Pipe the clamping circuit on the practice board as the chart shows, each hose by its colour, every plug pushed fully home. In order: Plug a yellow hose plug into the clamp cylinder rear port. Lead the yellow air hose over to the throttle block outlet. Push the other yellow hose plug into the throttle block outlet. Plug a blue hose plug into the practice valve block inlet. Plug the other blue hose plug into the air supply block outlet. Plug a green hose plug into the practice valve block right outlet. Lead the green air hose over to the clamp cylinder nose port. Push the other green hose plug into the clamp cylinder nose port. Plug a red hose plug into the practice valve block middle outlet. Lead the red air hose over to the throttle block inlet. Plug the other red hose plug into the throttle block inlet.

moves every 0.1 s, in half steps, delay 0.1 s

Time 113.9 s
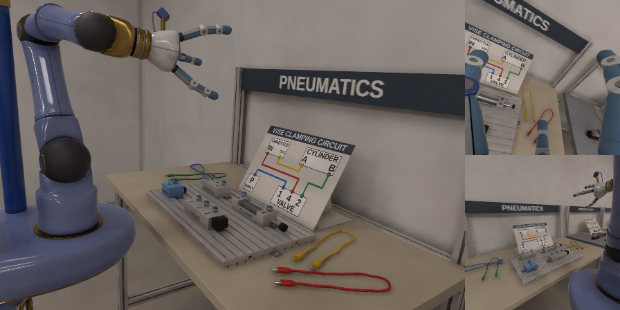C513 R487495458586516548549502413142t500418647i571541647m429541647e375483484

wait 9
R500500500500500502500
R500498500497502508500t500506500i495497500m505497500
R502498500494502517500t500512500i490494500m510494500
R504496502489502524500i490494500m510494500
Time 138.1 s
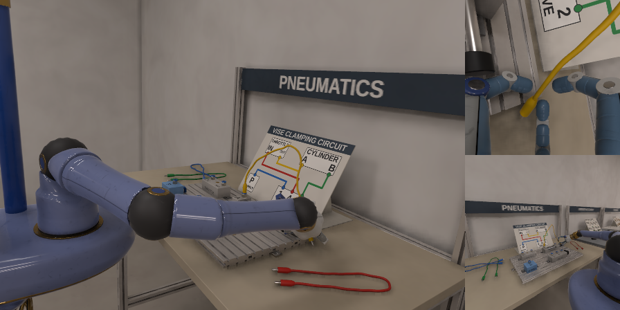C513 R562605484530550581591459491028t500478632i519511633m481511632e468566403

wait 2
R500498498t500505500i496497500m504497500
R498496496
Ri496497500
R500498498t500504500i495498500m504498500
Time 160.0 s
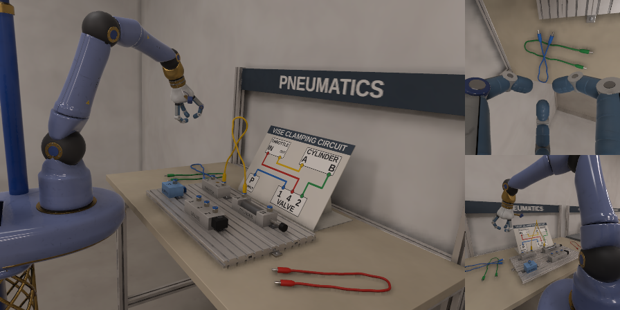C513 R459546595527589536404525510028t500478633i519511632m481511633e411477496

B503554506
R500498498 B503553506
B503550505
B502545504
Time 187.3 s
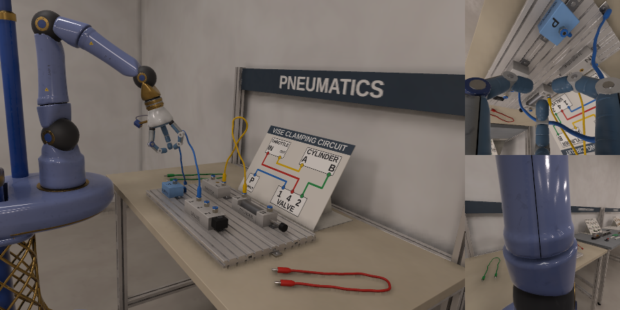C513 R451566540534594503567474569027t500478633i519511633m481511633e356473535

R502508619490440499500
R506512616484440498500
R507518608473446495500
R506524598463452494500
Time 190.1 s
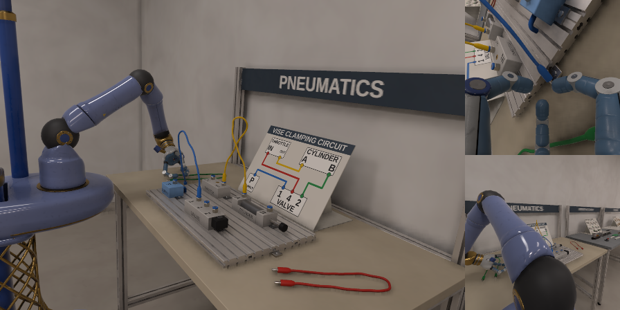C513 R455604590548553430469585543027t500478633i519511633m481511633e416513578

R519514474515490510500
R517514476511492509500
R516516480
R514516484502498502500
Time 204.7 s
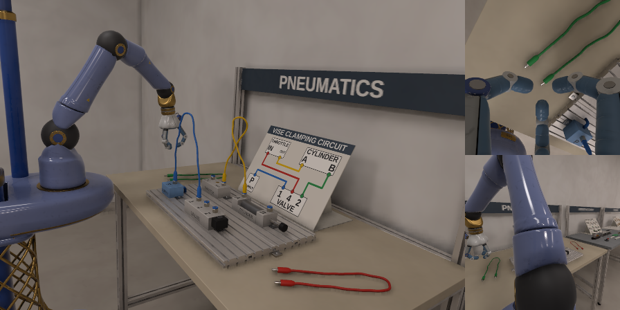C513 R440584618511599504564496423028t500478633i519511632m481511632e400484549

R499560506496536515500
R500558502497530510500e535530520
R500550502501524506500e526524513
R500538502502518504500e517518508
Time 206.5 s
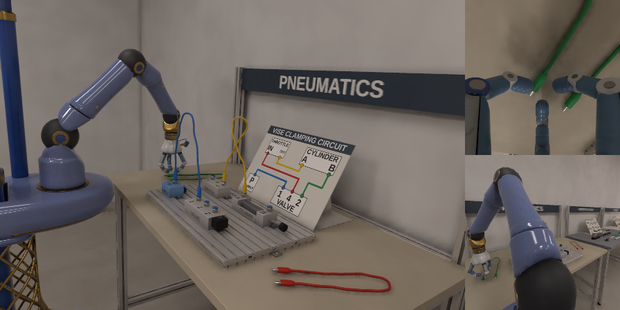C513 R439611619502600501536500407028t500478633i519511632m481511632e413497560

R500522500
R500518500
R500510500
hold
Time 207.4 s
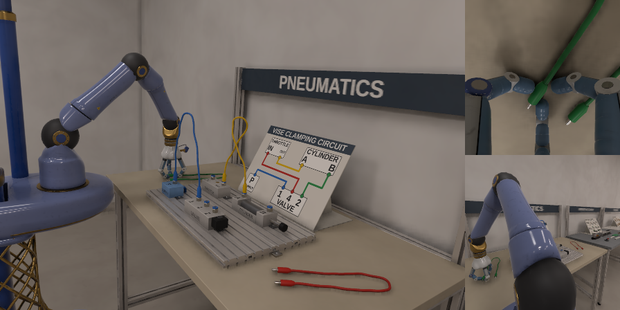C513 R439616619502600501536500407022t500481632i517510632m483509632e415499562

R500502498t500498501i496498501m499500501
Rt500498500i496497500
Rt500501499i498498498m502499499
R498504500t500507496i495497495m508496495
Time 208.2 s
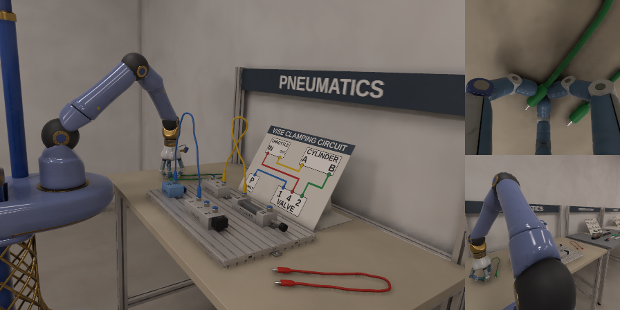C513 R438617619502600501536500407011t500484631i509508629m491508629e415499563

hold
hold
hold
R502498500
R502496500
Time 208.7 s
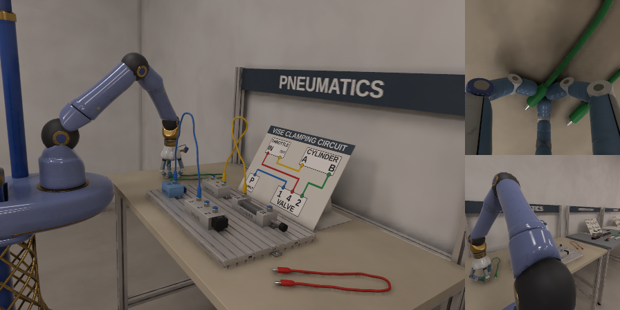C513 R438617619502600501536500407010t500484631i509508629m492508629e415499563

R500496500
R498496500
R500496500
R500496500
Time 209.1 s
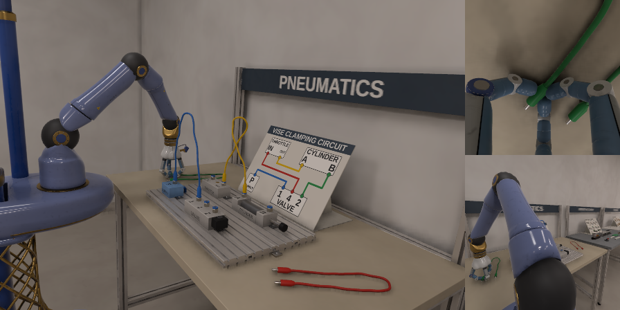C513 R438616619502600501536500407010t500484631i509508630m492508629e414499562

R500496500
hold
R500498500
hold
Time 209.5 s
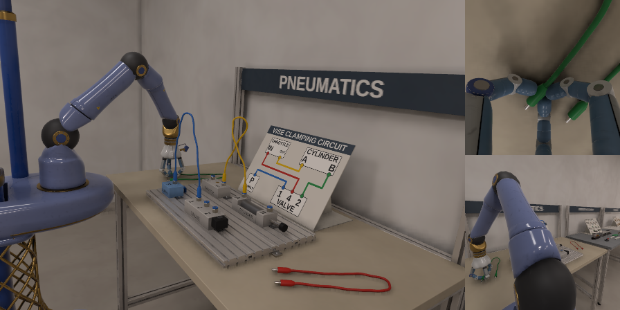C513 R438615619502600501536500407010t500484631i509508630m492508629e414499562

hold
R500486500
R500470500500498498500
R500452500502494498500e489478477
R500440500502488498500
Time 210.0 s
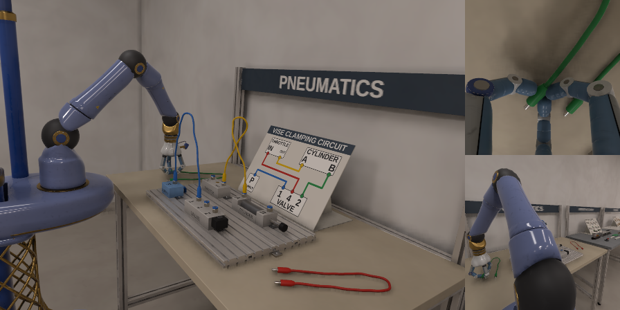C513 R438611619503600501537500407010t500484631i509508630m492508629e413497561

R502424498503480496500
R502410498505470493500
R502394496507458491500
R503386494507450487500
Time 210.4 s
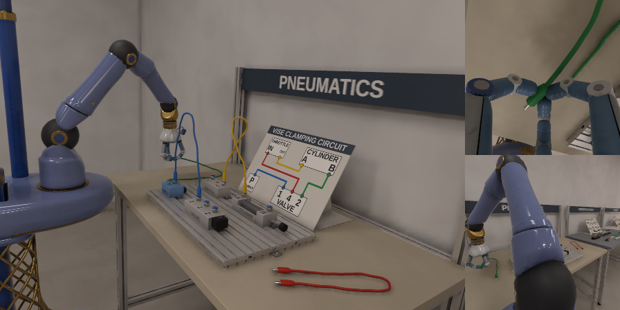C513 R439594619506600505553501415010t500484631i508508630m492508629e408490554

R505386493506446485500e451460447
R505388491504444483500e452466449
R507392489504444483500
R509396487504444481500
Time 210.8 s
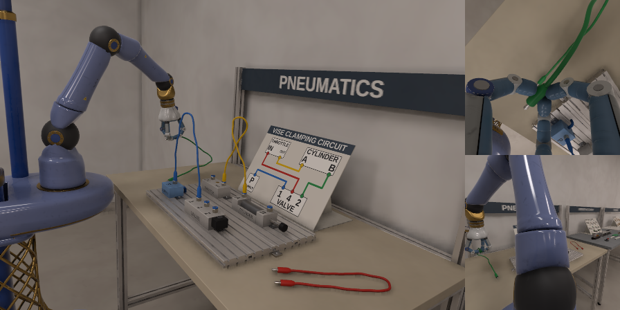C513 R440571617514598513582496442010t500484631i508508630m492507629e396481543

R510398485502444482500
R510400479502444480500
R513402474499444478500
R515406470499444478500
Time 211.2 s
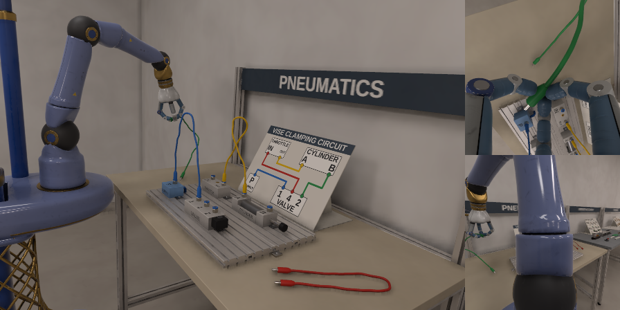C513 R442550613521595522596484479010t500484631i508508630m492507629e382475536

R518416466497448478500
R521426459495450478500
R525440455494456481500
R527454453494462483500
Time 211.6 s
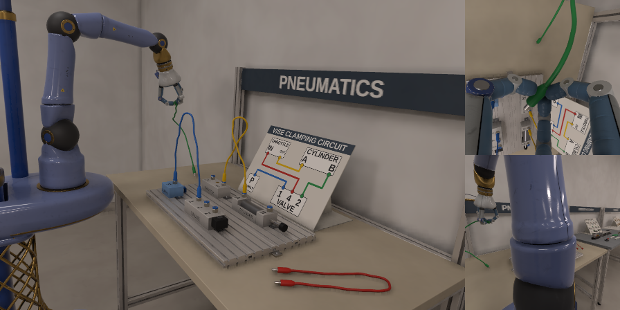C513 R445532606526592529594468516010t500484631i508508630m492508629e367473537

R527470453494470487500
R523480457495476491500
R515490472497486494500
hold
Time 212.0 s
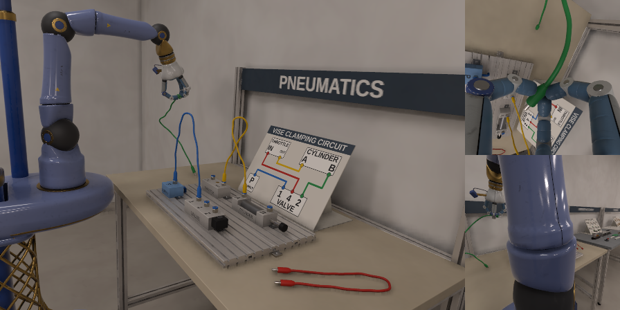C513 R450526597528591531585461535010t500484631i508508630m492508629e362473538

hold
hold
hold
hold
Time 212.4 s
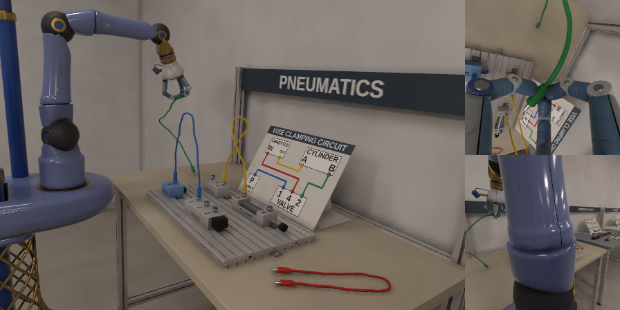C513 R451527597528591531585461536010t500484631i508508630m492508629e362473538

hold
hold
hold
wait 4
B500497500
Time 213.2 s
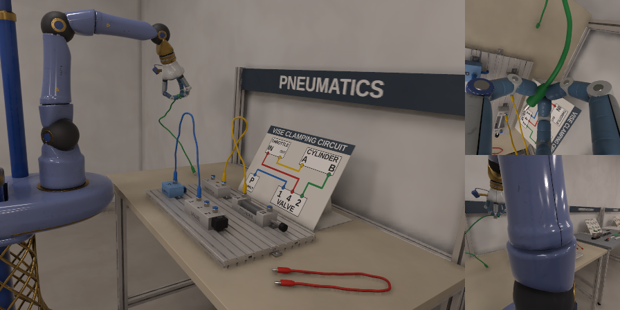C513 R451527597528591531585461536010t500484631i508508630m492508629e362473538

Ri494492494m505493495 B500489500
R502498498 B500479500
B500470500
B500461501
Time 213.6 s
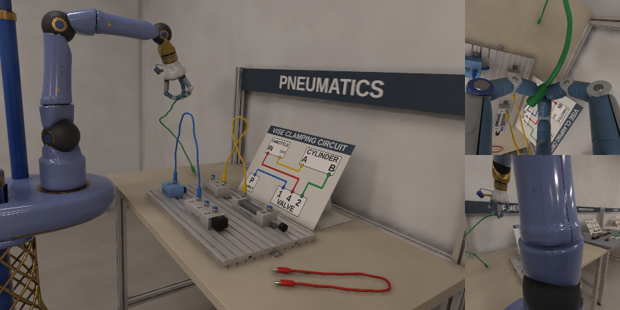C513 R454526592528591531585461536010t500484631i508508630m492507629e364473534

B500454501
B500448501
B501445500
B501444500
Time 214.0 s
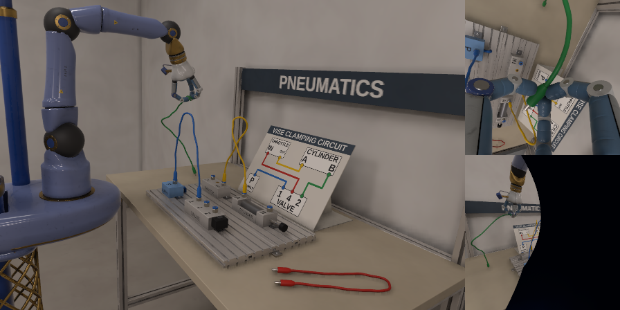C513 R464526575528591531585461536010t500484631i508508630m492507629e374473519

B500445501
B500447501
B500451501
B500457500
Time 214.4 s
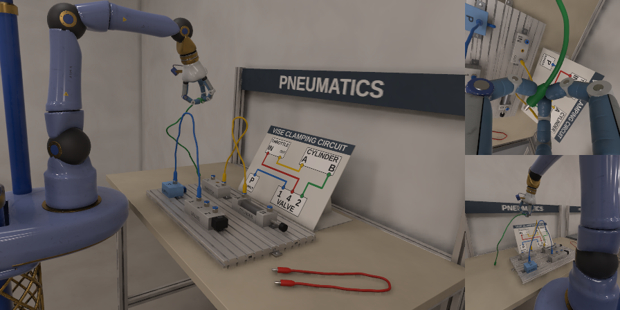C513 R477526557528591532585461536010t500484631i508508630m492507629e387473500

B500466500
B500475500
B500485500
hold
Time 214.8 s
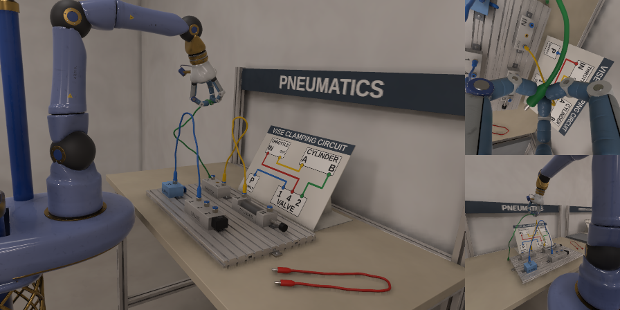C513 R484526546528591532585461536010t500484631i508508630m492507629e395473487

hold
hold
hold
hold
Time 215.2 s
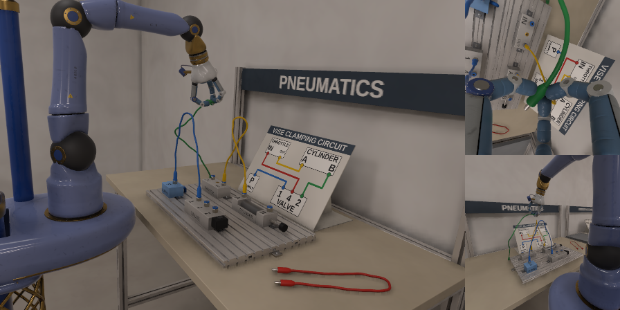C513 R484526545528591532585461536010t500484631i508508630m492507629e396473486

hold
hold
hold
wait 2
R510500483502498502500
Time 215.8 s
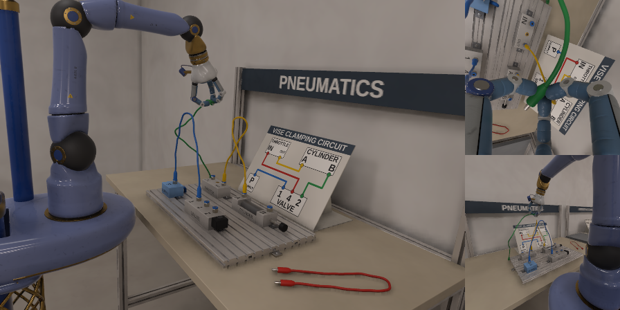C513 R484526545528591532585461536010t500484631i508508630m492507629e396473486

R522500465502496502500
R532502450504494503500
R537506439507492505500
R542512427509488509500
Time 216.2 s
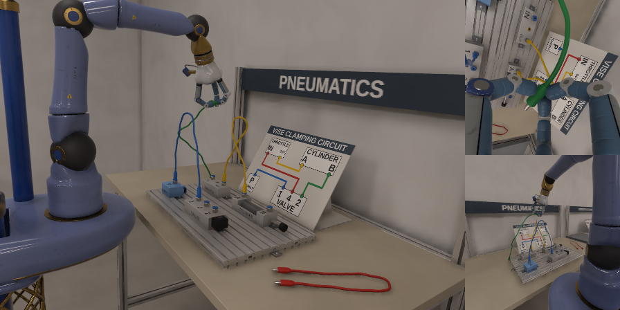C513 R489527538525590535584462538010t500484631i508508630m492507629e398473485

R546518416512486513500
R547528408514482518500
R545540404519480524500
R535554409522476532500
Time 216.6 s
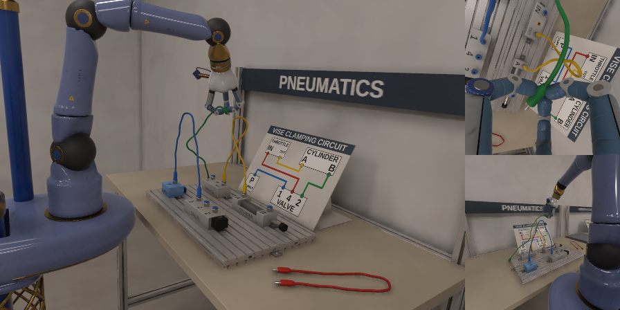C513 R498531520511588545583467545010t500484631i508508630m492507629e409474479

R523562419522476536500
R509568437521476540500e608550429
R494572450519476542500
R483580462519476544500
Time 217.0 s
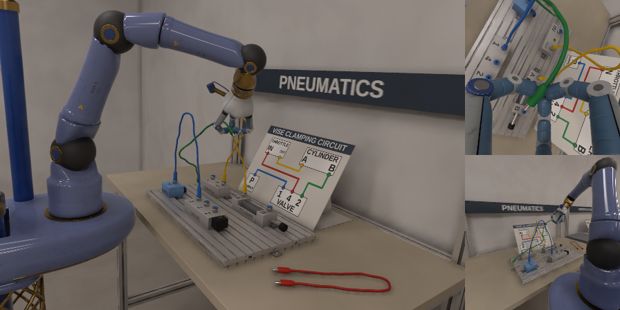C513 R500544505480579558582481555010t500484631i508508630m492507629e430481465

R476586471519478544500i494491493m504493496
R471594479519480540500
R468600484518484536500
R473594489515490528500
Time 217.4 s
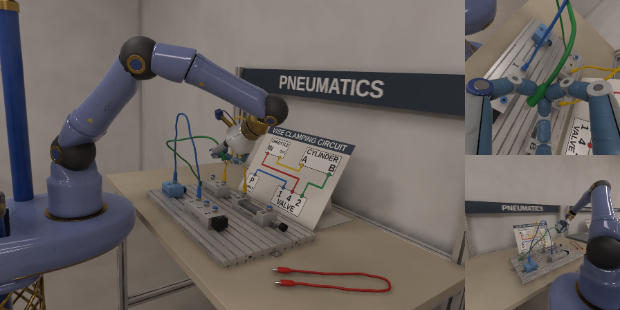C513 R494562499449559563576496565010t500484631i508508630m492507629e449495455

R479586492512494519500
R485574496507496511500
R492562499505498505500
R496548498502500502500
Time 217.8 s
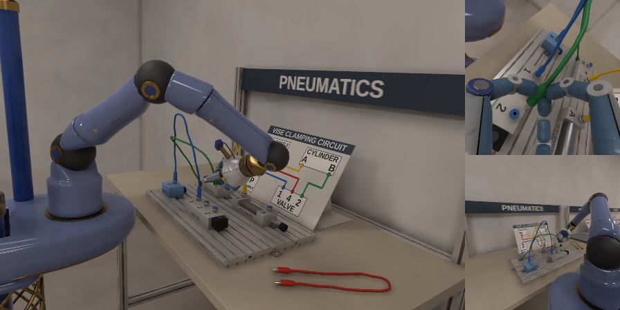C513 R490579498439546565573500568010t500484631i508508630m492507629e458508449

R498536498
R500520500
hold
hold
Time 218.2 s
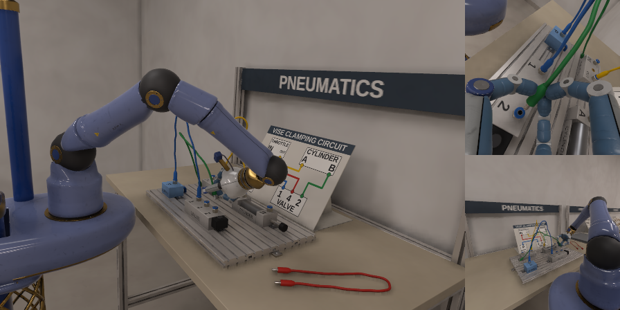C513 R490585498439545565573500568009t500484631i508508630m492507629e461512448

hold
hold
hold
hold
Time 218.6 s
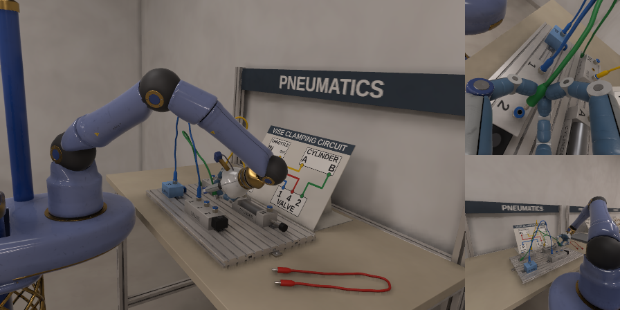C513 R490585498439546565573500568009t500484631i508508630m492507629e461512448

R500510498
R500522496
R500524498
R500520500
R500516500
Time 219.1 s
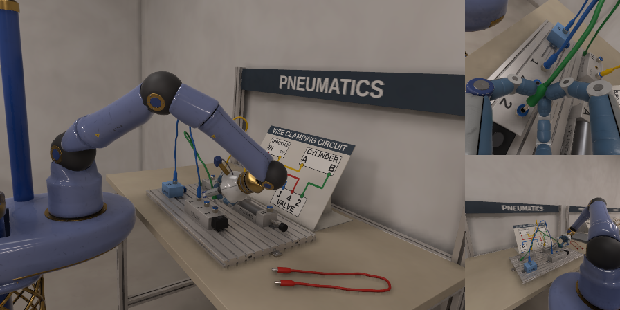C513 R490589497439545565573500568009t500484631i508508630m492507629e462514448

R500514498
R503508494
R507502489
R510502483
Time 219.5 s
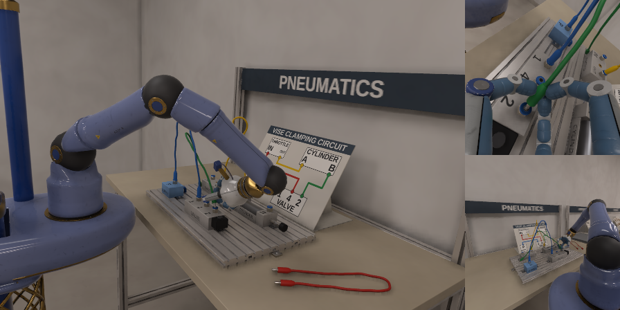C513 R490591497439545565573500568010t500484631i509507630m493507629e463515447

R510504481
R510506483
R509506489t500510494m502491496
R505508493
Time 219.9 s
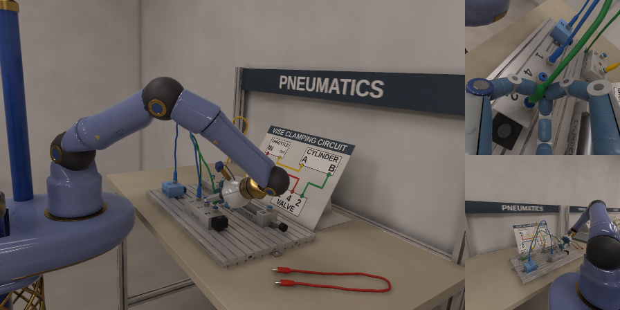C513 R491591494439545565573500568009t500483632i509507629m494508629e463517447

R503510496
R502510498i494492495m501491495
R500510498
R502510498
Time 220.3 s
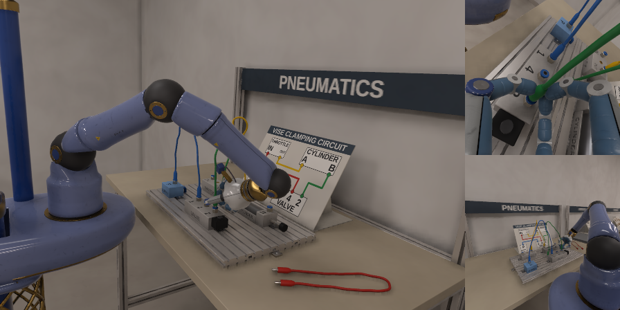C513 R492592494439545565573500568009t500483632i509507628m495508630e464518447

R504510498
Ri494493496m500490496
hold
Rt500512494i491493495m505493494
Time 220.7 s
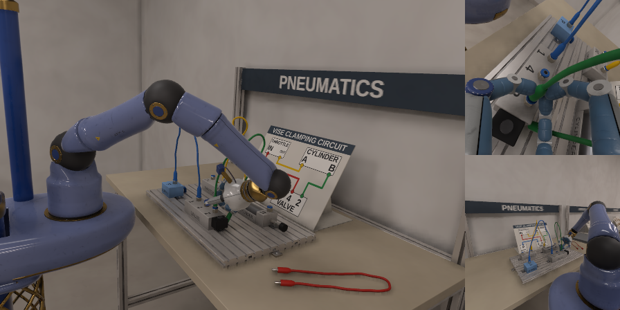C513 R492593494439545565573500568009t500483632i509507628m495508629e464518447

hold
hold
hold
hold
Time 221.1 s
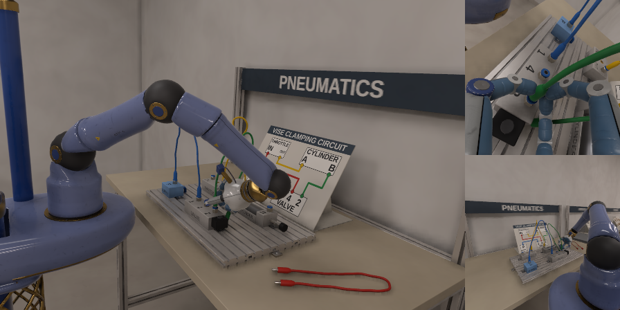C513 R492593494439545565573500568008t500484632i508507629m495508630e464518447

hold
hold
hold
hold
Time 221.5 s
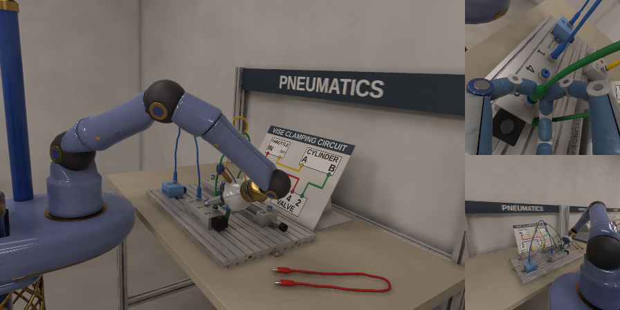C513 R492593494439545565573500568008t500484632i508507629m495508630e464518447

hold
hold
hold
R502508500493500495500t500513492i489491492m507490491
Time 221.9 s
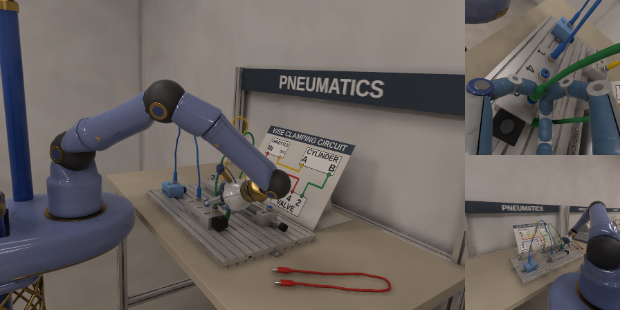C513 R492593494439545565573500568008t500484632i508507629m495508630e464518447

R502510498486500488500t500518488i483488486m513487485
R502512498484500484500i483488484m513487484
R504514498486500486500
R504518498488500487500t500518488i482488485
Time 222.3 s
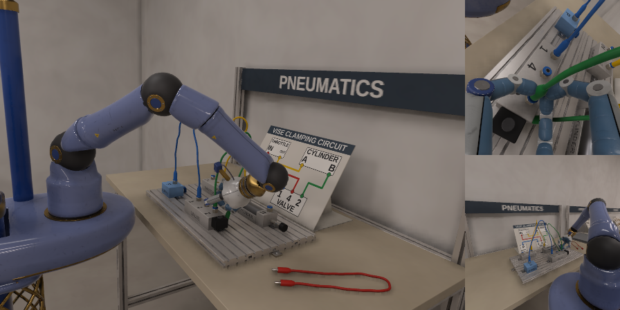C513 R492593494443554562573500568008t500484632i509507629m496508629e462513448

R504518500491500491500
R504518498493500495500
R504520498
R504520498
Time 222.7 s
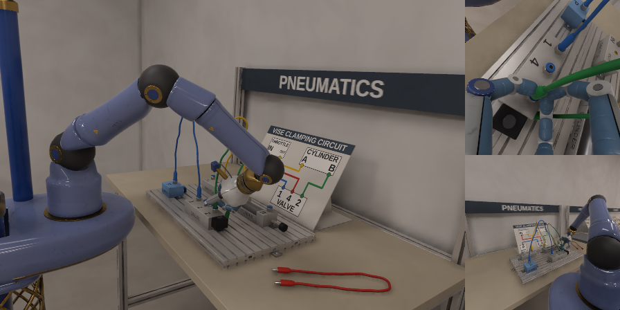C513 R492595494446561558573500568008t500484631i509507629m496508629e461510450

hold
hold
hold
R504518500
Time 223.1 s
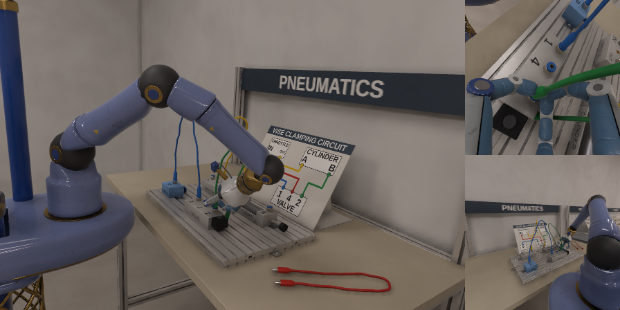C513 R492595494446561558573500568008t500484631i509507629m497508629e461510450

hold
hold
R504510500
R502502500
R502498500
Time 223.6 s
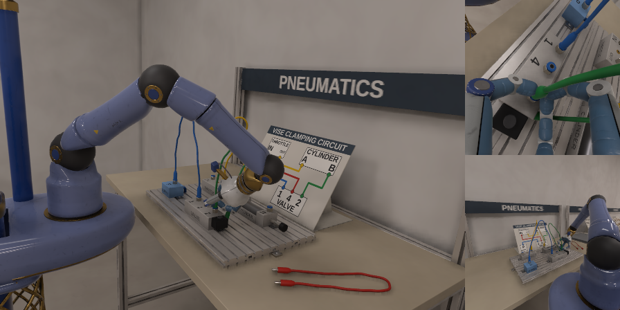C513 R492595494446562557573501568008t500484631i509507629m496508629e461510450

R502496500
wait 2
Rt500514491i487490488m511490488
Rt500505497i495496496m504496496
Rt500499500i500500501m499500500
Rt500499500i501500500m499501500
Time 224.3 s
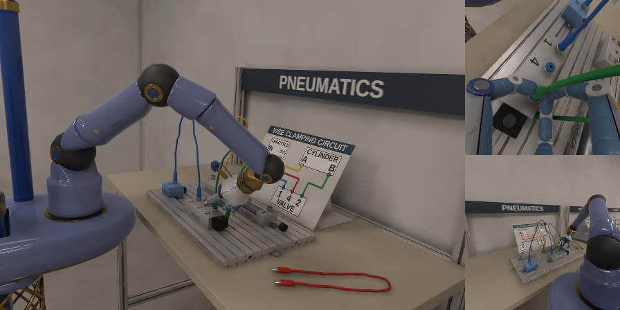C513 R492594494446561558573500568009t500483632i508508630m495509630e460509450

Rt500498500i502501500m498501500
Rt500498499i503501499m498501499
Rt500495500i507503500m493503500
Rt500494500i510503501m490503501
Rt500496500i508502502m490502502
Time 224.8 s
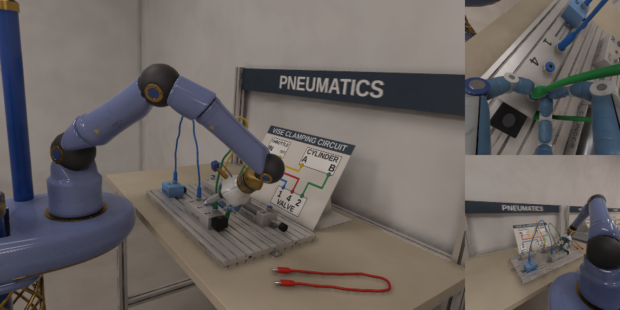C513 R492594494446562558573500568018t500479632i512510630m491510630e460509450

Rt500500501i505501502m493500502
R500498500
R503494496i501500501
R509488491t500501500
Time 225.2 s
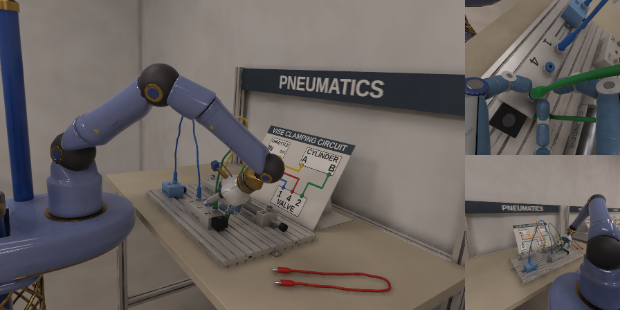C513 R492594494446562558573500568027t500477633i518511632m482511632e460509450

R514482484500502502500m499500501
R522476481500504504500m499500500
R531472476501510506500
R539472475499516510500
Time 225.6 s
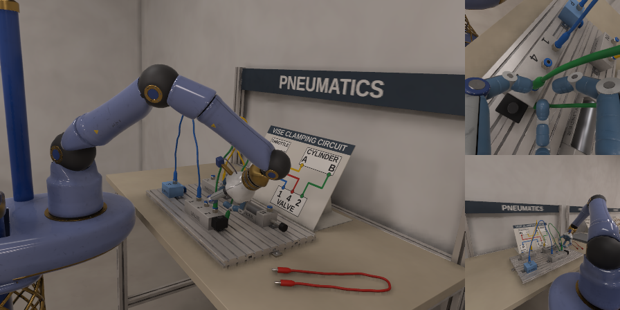C513 R496590490447561559575501567028t500478633i519511632m482511633e460510450

R544478477500522518500
R544488483501526524500
R541498487501528526500
R533506490501530526500
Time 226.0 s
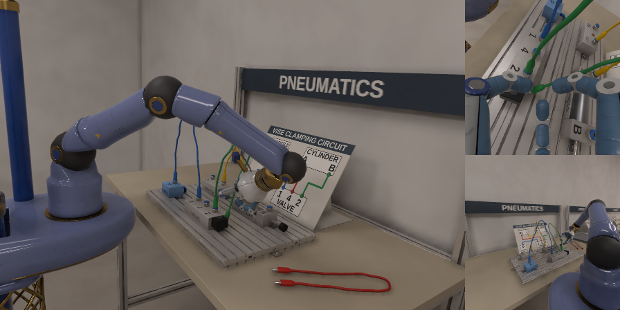C513 R505586486449554567584512553028t500478633i519511632m481511632e463516448

R528512495501528526500
R522516497501526526500
R514518502503522526500
R506520503503518522500
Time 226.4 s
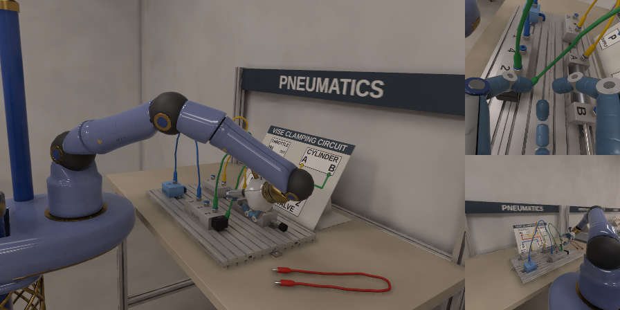C513 R511588485454544577588528537028t500478633i519511632m481511632e467524446

R501520506502514518500
R499518506501510512500
R498512504501506506500
R498504502500502502500
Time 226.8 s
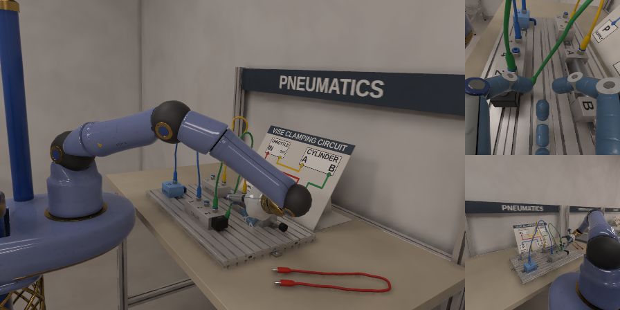C513 R511592486456538582588538530028t500478633i519511632m481511632e468529444

hold
R500498500
R500500500t500503500i498499500m502499500
R495504509t500502499i499499499m502499499
R488510520500498500500t500505498i494496497m506496497
